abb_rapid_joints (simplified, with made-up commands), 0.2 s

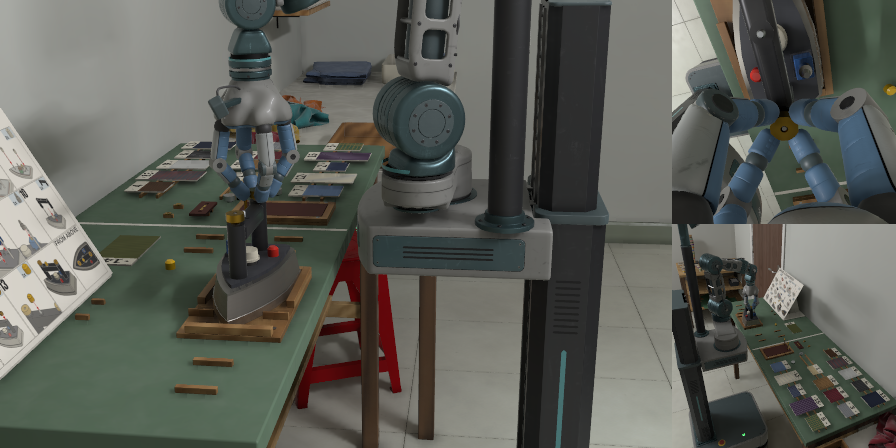R joints -86 61 -13 129 0 65 82, 299 267 155, 0 0 -100, 53 -85 0, 20, tips 0 -19 157, 20 0 157, 0 19 157, -19 0 158. Torso joints 580. Base. Camera -12 1470 493, 15 -94 -31, -99 -15 -2
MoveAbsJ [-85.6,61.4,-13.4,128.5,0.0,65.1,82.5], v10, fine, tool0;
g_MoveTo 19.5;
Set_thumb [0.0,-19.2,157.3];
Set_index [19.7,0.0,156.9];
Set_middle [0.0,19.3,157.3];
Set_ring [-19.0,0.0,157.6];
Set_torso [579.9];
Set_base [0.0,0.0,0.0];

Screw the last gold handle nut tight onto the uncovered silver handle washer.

MoveAbsJ [-87.7,64.2,-12.2,127.4,-0.2,64.9,110.4], v60, fine, tool0;
g_MoveTo 4.9;
Set_thumb [0.0,-9.3,152.9];
Set_index [5.0,0.0,149.6];
Set_middle [0.0,3.3,149.0];
Set_ring [-2.9,0.0,149.3];
Set_base [0.0,0.1,0.0];
